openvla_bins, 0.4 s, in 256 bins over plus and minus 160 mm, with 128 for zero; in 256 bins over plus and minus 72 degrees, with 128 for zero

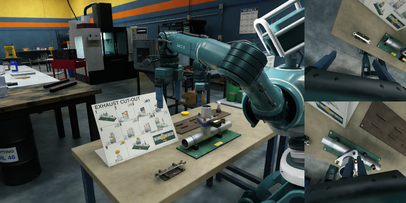R 255 11 1172, 5 96 28, 16 -29 95, 12. L 63 -4 781, 4 96 28, 60 -25 76, 110. Base. Camera 554, -4 -96 -28

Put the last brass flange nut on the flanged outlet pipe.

127 136 127 128 125 128 23 128 128 128 128 128 128 255 128 128 128
